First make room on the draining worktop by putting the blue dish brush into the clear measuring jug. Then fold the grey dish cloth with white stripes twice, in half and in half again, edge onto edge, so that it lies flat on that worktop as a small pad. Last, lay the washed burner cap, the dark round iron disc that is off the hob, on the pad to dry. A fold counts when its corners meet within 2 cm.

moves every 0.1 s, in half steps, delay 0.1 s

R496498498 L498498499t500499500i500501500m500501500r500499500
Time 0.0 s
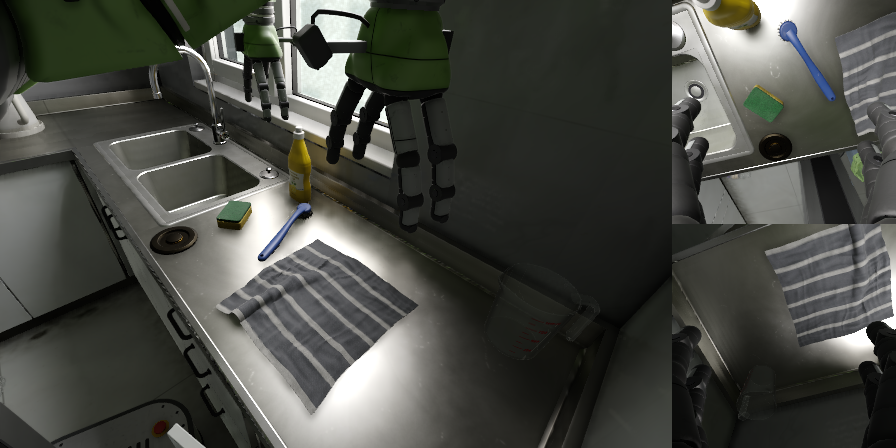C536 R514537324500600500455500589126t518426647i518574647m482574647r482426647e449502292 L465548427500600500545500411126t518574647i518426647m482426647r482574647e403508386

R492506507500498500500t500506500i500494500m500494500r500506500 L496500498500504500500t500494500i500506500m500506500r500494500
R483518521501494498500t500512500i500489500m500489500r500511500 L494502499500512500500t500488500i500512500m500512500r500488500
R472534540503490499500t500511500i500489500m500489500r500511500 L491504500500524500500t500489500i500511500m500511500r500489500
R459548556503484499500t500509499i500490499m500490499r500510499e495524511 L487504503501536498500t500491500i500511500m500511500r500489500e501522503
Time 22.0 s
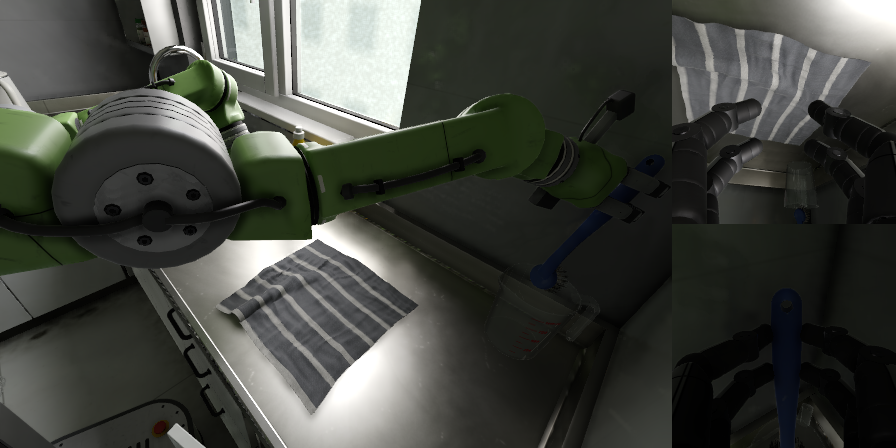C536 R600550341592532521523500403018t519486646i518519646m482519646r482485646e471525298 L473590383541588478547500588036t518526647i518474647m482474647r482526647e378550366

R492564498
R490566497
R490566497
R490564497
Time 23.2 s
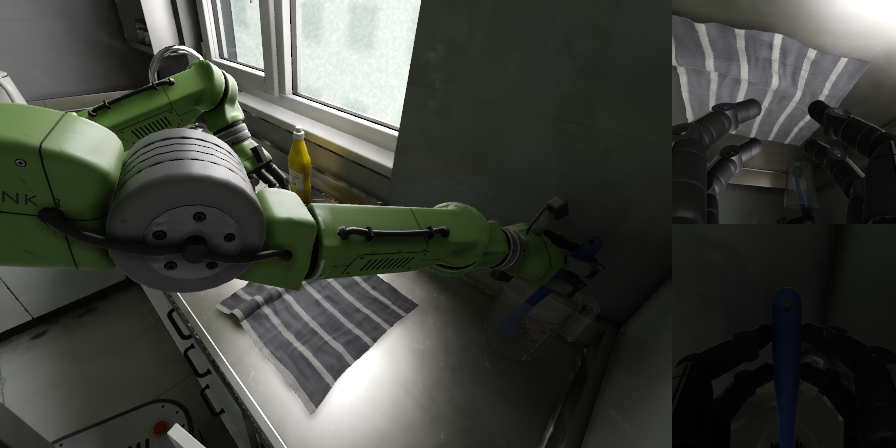C536 R598579341592532522523500403018t519486646i518519646m482519646r482485646e474531299 L472590383541588478547500588036t518526647i518474647m482474647r482526647e377550366

hold
hold
Rt500515493i500476490m500475489r500524489
Rt500505498i500491497m500491497r500509497
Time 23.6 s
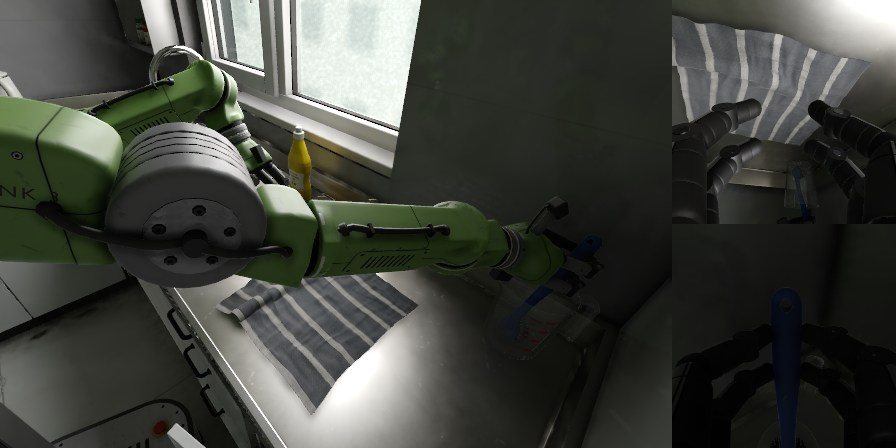C536 R598579341592532522523500403018t519486646i518519646m482519646r482485646e474531299 L472590383541588478547500588036t518526647i518474647m482474647r482526647e378550366

Rt500499500i500501500m500501500r500499500
Rt500499500i500501500m500501500r500499500
Rt500499500i500501500m500501500r500499500
Rt500498500i500502500m500502500r500499500
Rt500493500i500505500m500505500r500493500
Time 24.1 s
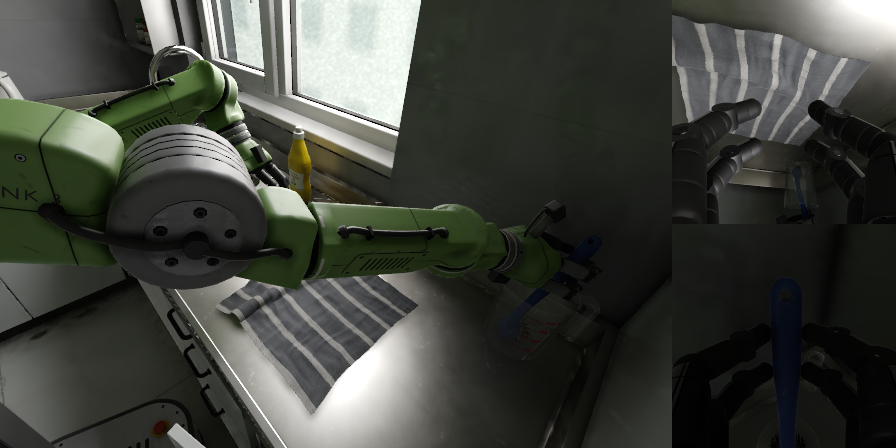C536 R598581341592533522523500403022t519483646i518521646m482521646r482483647e474531299 L473590384541588478547500588036t518526647i518474647m482474647r482526647e378550366

Rt500488500i500510500m500510500r500488500
R493494496t500491500i500508500m500507500r500490500
Ri500503500m500503500
hold
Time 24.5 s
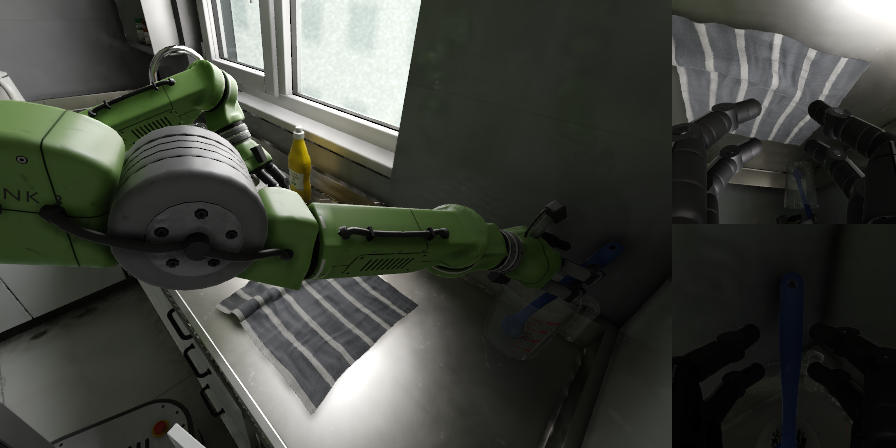C536 R598581341592533521523500403042t519472646i518530646m482529646r482472647e474531299 L473590383541588478547500588036t518526647i518474647m482474647r482526647e377550366

Rt500499500
hold
hold
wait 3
R485490495t500502500i500498500m500498500r500503499 L500502496503502504500
